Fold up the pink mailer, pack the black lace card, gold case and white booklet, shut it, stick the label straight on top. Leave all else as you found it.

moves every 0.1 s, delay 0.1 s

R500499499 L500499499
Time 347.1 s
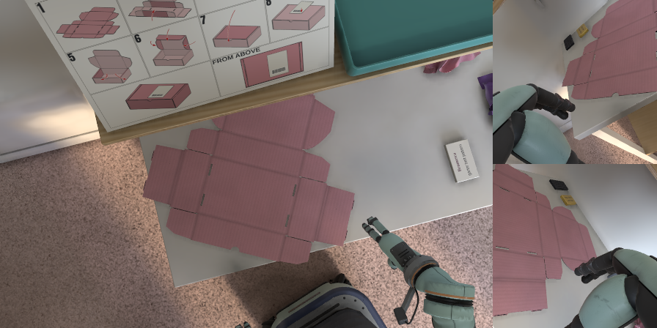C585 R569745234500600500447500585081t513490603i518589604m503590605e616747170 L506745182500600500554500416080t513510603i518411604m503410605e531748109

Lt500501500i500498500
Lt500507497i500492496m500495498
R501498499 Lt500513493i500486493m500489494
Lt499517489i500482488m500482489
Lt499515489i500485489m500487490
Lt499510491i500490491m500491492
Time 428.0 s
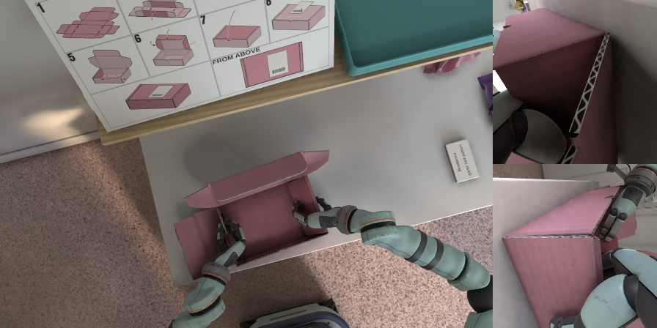C585 R538788256478581555406498465036t513518604i517569605m503564605e631757207 L487787243469552580407500464000t508469604i517459605m504458605e442781140

R502502501t504537483i500473493m500485495
R501500501500500500500t505532484i500478494
R499499500t505532483i500483494m501489497
R498499499500500501500t504525487i499487496m501492499 L498509500
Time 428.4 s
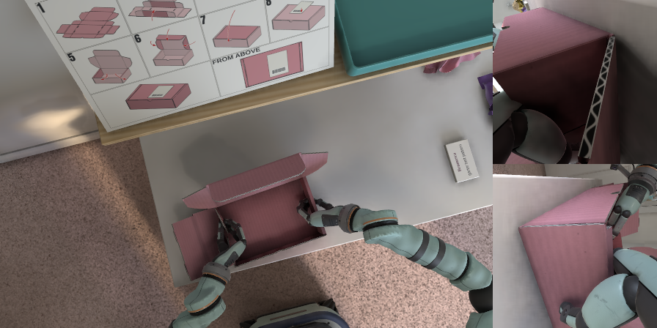C585 R540789257479581555406499466004t513534600i518551602m503552601e632757206 L487787243469552580407500464000t508470605i517459605m504459605e442781140

R499498499499500502500i499486495m501491498
R500498500499500503500t504527485i499485494m500489497
R501498501498500505500t505528484i500483493m500488496
R502498501497500507500m500487495
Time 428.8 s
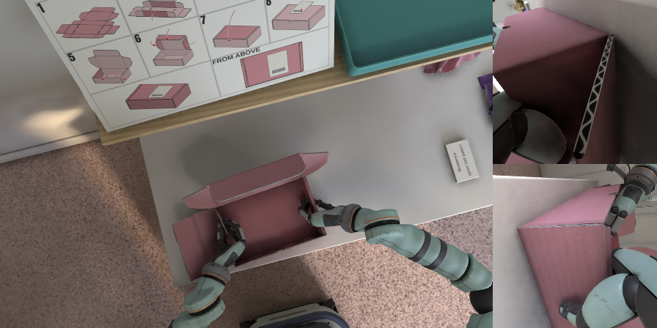C585 R540789257476581554406495466003t513535601i517550603m504551604e633758206 L487787243469552580407500464000t508469605i517459605m504458605e442781140

R502498502497500507500t505529483i499482492m500485493
R503497502498500507500
R504497501498500506500
R504496502498501506500t504528483i493482491m502483491
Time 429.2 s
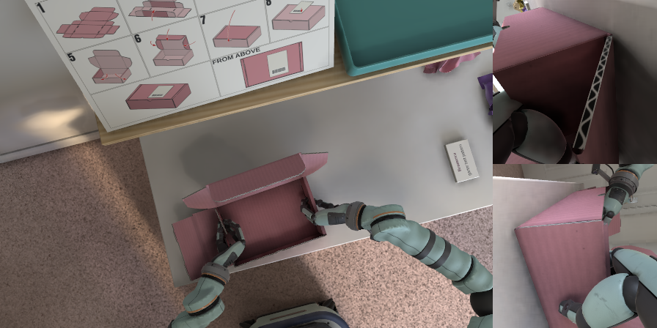C585 R540788257467580551408484466003t514536602i524550604m502552605e634761203 L487787243469552580407500464000t508469604i517459605m504458605e442781140

R505497503498501505500
R505497503499500504500
R504497502499500503500t504526484i495480490m497482490
R503498501499500502500
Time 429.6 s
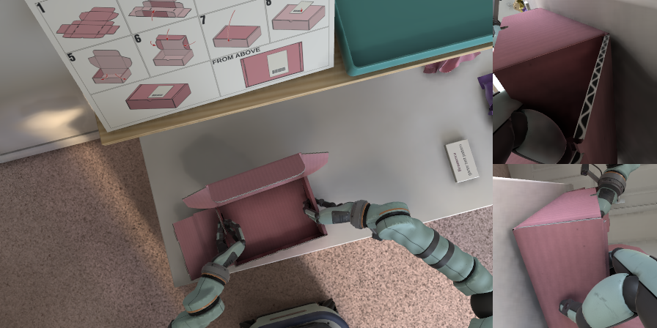C585 R541787257462579549409477466003t514537601i521551604m508553605e635762202 L487787243469552580407500464000t508469605i517459605m504458605e442781140

hold
Rt507526485i498481491m502480489
hold
hold
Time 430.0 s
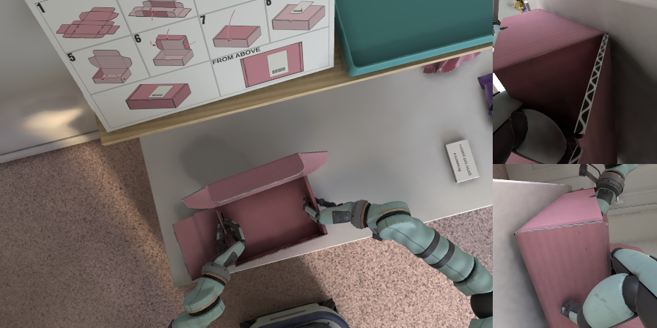C585 R541787257462579548409476467003t511536602i517551604m501553605e636763202 L487787243469552580407500464000t508470605i517459605m504458605e442781140

R502499502501500500500 L499508501
R502501501501500499500
R502503501502500498500 L500506501
R501505501502501496500m503479488 L500505501
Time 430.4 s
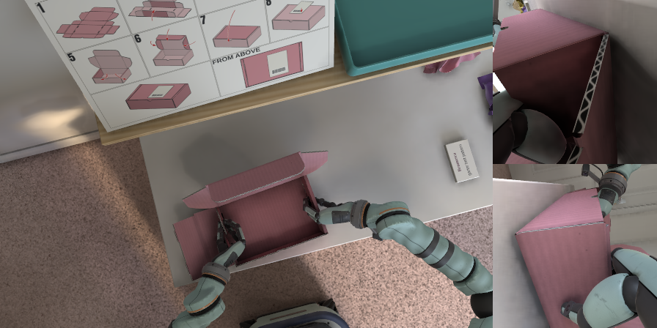C585 R541788257463579549408478466003t511536602i515551604m502553605e635762202 L487787243469552580407500464000t508470605i517459605m504458605e442781140

R500506501502501495500 L499504501
R500506500502500495500t506520490i501486495m502484492 L499503501t504490497i500506498m500502499
R500508500502500496500t502507497i501495498m501495498 L499503501t501497499i500502499m500501499
R500510501t501500500i500501500m500501501 Lt499500500i500499500m500499500
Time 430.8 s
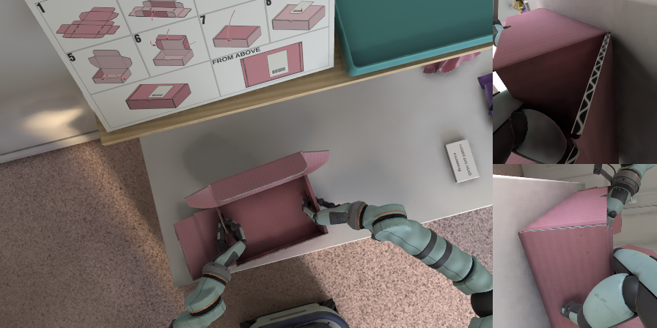C585 R541789257468580551407485465003t510536602i515551604m501552604e635761203 L487787243469551580407500464000t509470605i517459605m504458605e442781141

R500511501500501498500t501499500i500502500m501502500 L499503501t500501500
Rt501498500i499502500m500502500 Lt500501500i500497501m500497500
R499510501t501498500i500502500m500502500 Lt500501499i500496501m500497500
R499510501t501498500m500502500 Lt501504499i500490500m500493500
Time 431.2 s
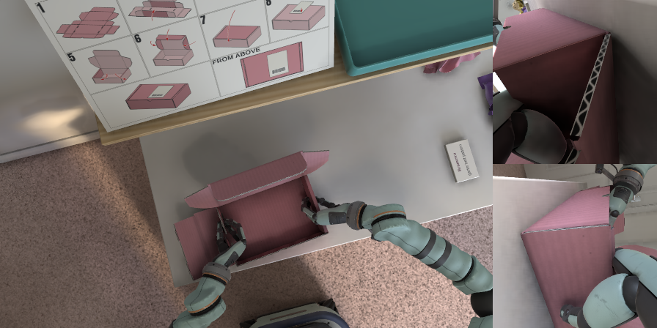C585 R542790257470581550407486466009t510533602i515554604m501555605e634761203 L487787243469551580407500464002t508473605i517459605m504457605e442781141

Ri500501500 Lt503510499i500482500m500488500
Lt505516499i500481500m500485500
Rt501496500i500501500m501499500 Lt504513500i501484500m500486501
Rt501494502i501501501 Lt502505500
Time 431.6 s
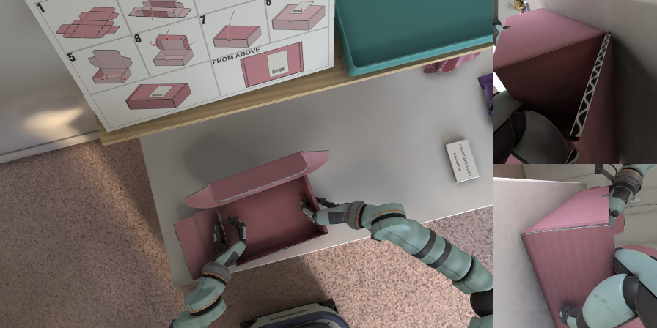C585 R541790257469581549407486466011t511532602i515555604m501557605e634761203 L487787243469552580407500464028t511483604i517442606m504444605e442781141

Rt501493502i502500501m502499500 Lt500499501
Rt501495502i502499501 Lm500498500
R499510501t501497501 Lt500498500
R499511501
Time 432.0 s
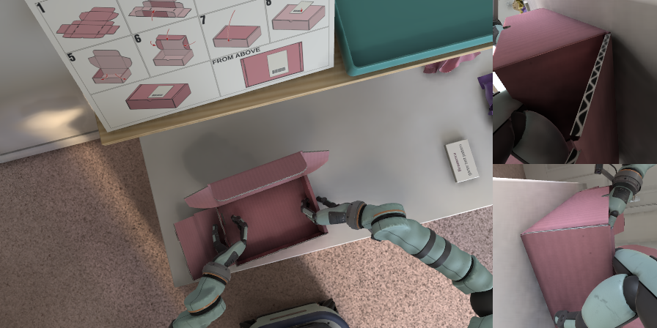C585 R541790257469581549407486466018t512525604i517555605m503556605e634761203 L487787243469552580407500464036t512485605i518437605m504437605e442781141

R500512502
R500513502t500499500
R500514502
R500515502
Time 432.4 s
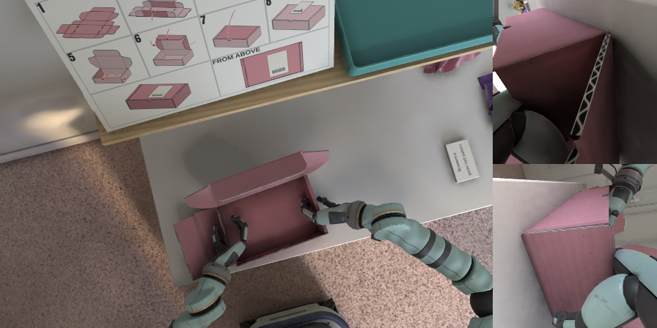C585 R542790257469582549407485466019t512524604i517555605m503556605e634761203 L487787243469551580407500464035t512484604i518437605m504437605e442781141

R500516502
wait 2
R501516503
R501517503
hold
R501518503
Rm500499500
R502519503
hold
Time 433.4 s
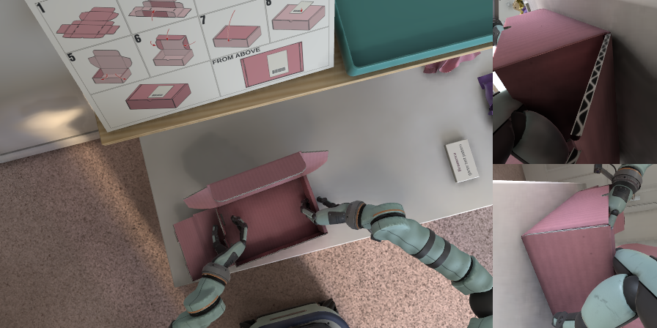C585 R541790257470582548407485467019t512523604i517555605m503556605e634761204 L487787243469551580407500464035t512484604i518437605m504437605e442781141

hold
Ri501500500
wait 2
R501518503t501504500i500496500
R501516503t501510498i499494498m500496499
R500513503506499499500t503522492i499485495m500492497
R499510502t504532483i499478490m501488495
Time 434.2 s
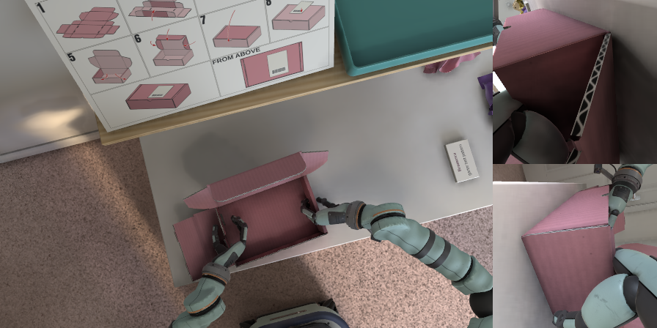C585 R541790257470583548407486467015t513527604i518554605m503555605e634761204 L487787243469551580407500464035t512484604i518437605m504437605e442781141

R499505502t504528484i499478490m501489495
R499503501505499499500t503523488i500481492
R498500501506500498500t503522488m500490496
R497499500505500497500t502520490i501483493m500492497
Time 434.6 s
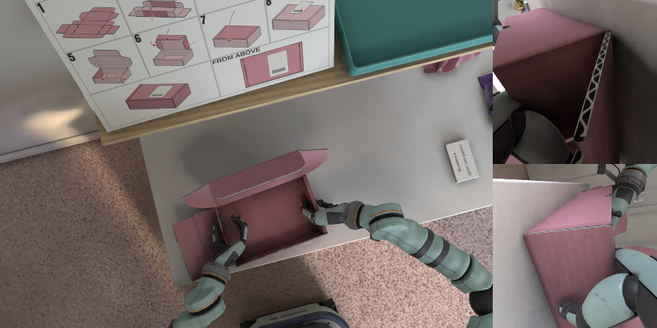C585 R541791257471582549407488465004t514535602i516550604m504552604e634760204 L487787243469552580407500464035t512484604i518437605m504437605e442781141

R497498500505500497500t502516492i503486494m500494497
R498497499505500497500t502512494i502490496m500496498
R498498498503500498500t500508497i499493497m500498499
R499500498502500499500t499505498i499496499m500499500
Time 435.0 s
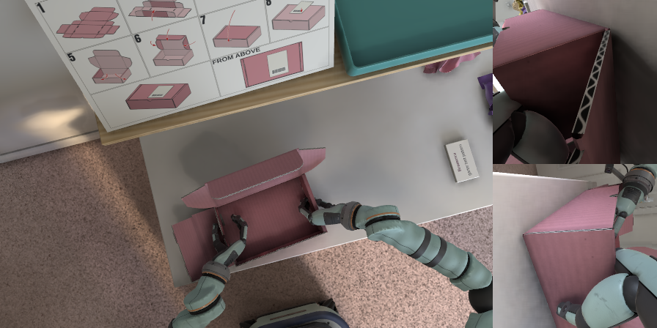C585 R540790257475581552407494465004t514533603i518549604m504551604e633759205 L487787243469552580407500464035t512484604i518437605m504437605e442781140

R499502498t499505499i499497499m500500501
R500504499t500506498 L500502499
R500504499t500508498i500495499m500498500
R500506499m500498499
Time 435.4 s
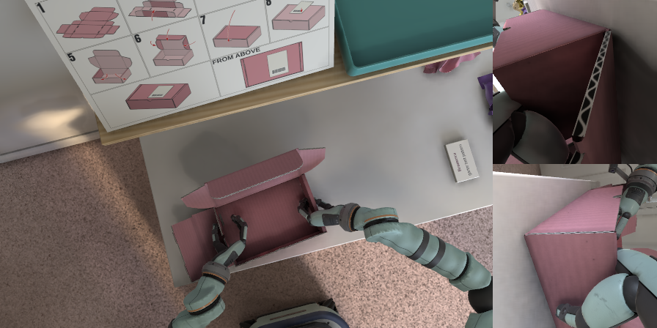C585 R540791257476581554407495465006t514532603i517550605m504551605e633759205 L487787243469551580407500464035t512485604i518437605m504437605e442781140

R500507499
R500508500t501506498i500496499
R500509500t502504499i500498499m500499500
R500509500t501501500
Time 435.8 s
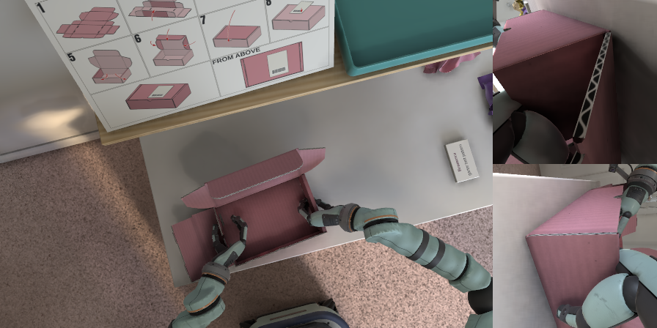C585 R540791257476581553406495465006t513532603i518549605m504550605e632759205 L487787243469551580407500464035t512484604i518437605m504437605e442780140

Rt501501500
Rt501501500i500499500
Rt501501500
Rt501500500m500501500
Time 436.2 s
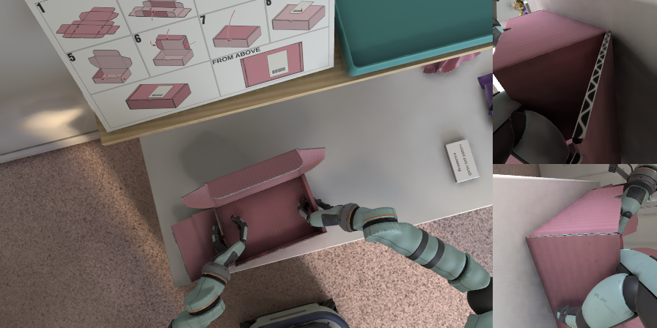C585 R540791257476582552406495465007t512530604i518549605m504550605e632759205 L487787243469551580407500464035t512484604i518437605m504437605e442781140

Rt501503499i500498499m500500499 L500501500
R501508501t502516494i499490496m500495498 L499498499498500500500
Rt504528486i499482492m500491496 L499494499495500498500
R501509501503500500500t506535479i499478488m500488494 L499489498490500496500
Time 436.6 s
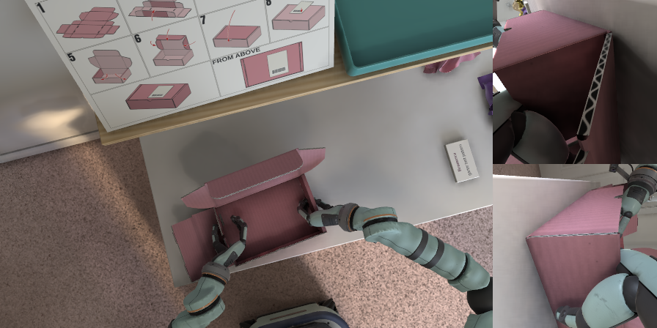C585 R540792257476582552406495465006t512530604i517548604m504550604e632759205 L487787243469553579407499464035t512484604i518437605m504437605e442780141

L499483497486500495500
Rt506534479i500477488m501489495 L498481497484501495500
R502509501 L498481497483502494500e492474518
L497481498483503494500
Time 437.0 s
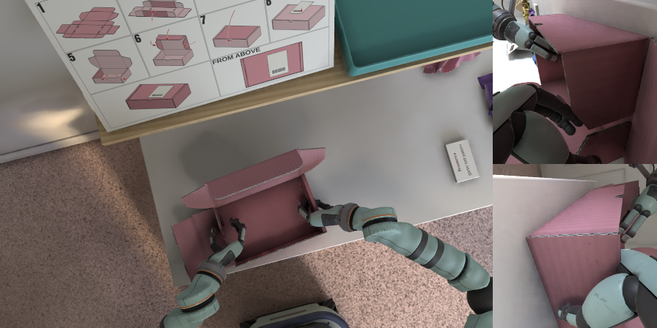C585 R540792257477582552406496465003t512532603i517547604m503548604e632759205 L486781241474569568406499465035t512484604i518437605m504437605e437771147

L494482498483504495500t500503500i500497500m500497500
L491483497484505495500t500509500i500492500m500491500
L487483494486504494500i500492500
L479482488490501493500
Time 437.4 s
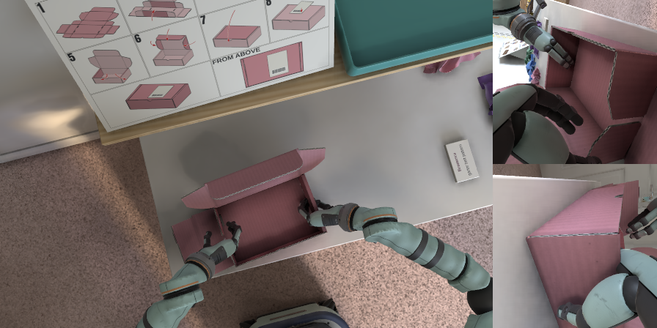C585 R540792257477582552406496465003t512532603i517547605m504548604e632759205 L484774239484585550405499470040t512487604i518434606m503434605e434759153

L470482483494498492500
L464483479497495492500
L460486478498493492500
L458494479500492491500e484503463
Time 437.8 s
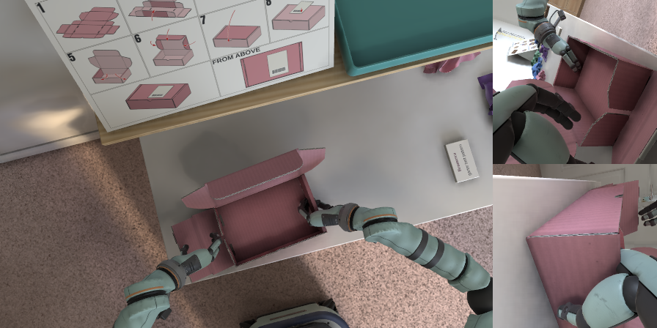C585 R540792257477582552406496465003t512532603i517547605m504548604e632759205 L471767231493591541406507468052t512493604i518428605m503428605e426753146

L460502480503492489500
L467515484504492488500
L478525490505492488500
L495526497505493490500
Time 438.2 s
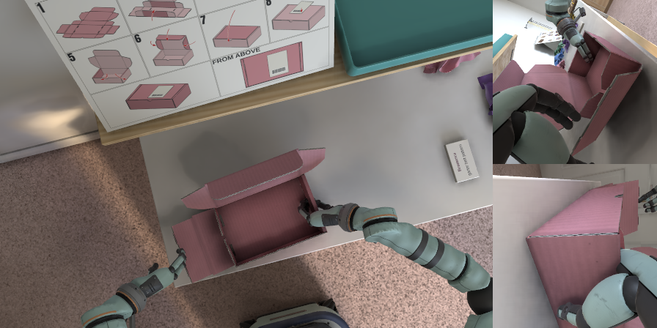C585 R540792256477582552406496465003t512532603i517547605m504548604e632759205 L454768222504590544413524458052t512493604i518428605m503428605e421757128

L510521502505494492500
L522510507504497494500
L529500511502499495500
L531495512502500496500
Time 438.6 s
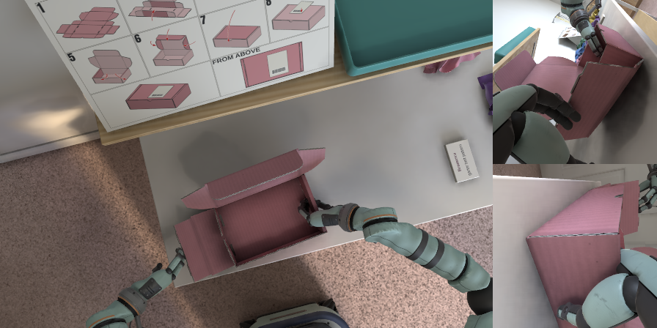C585 R540792256477582552406496465003t512532603i517547605m504548604e632759205 L457776223512585551421539453052t512493604i518429606m503428605e425768122

R501510501 L530492512502500496500i500499500
L529490512502500498500
L529488511501500501500
L530489511500500505500
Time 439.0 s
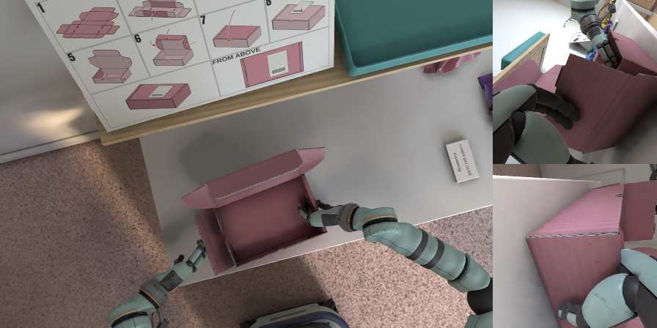C585 R540792256477582552406496465003t512532603i517547605m504548604e632759205 L469773228516582554424546454052t512493604i518428606m503428605e428770129

L529492512500501508500e508496526
L528497513499502511500
L526502512499503513500
L522507511499504515500
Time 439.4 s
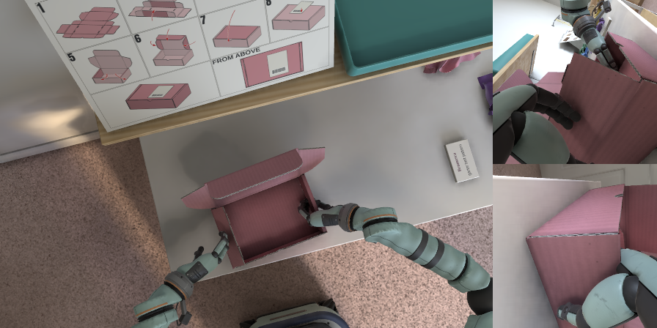C585 R540792256477582552406496465003t512532603i517547605m504548604e632759205 L482770233508584554419536455052t512493604i517429606m503428605e431768140

L519513509500504515500
L514518507501505513500i501496500
L508521505501505511500t500496500i501502500m500503500
L504520502502503509500t500494500i501504500m500505500
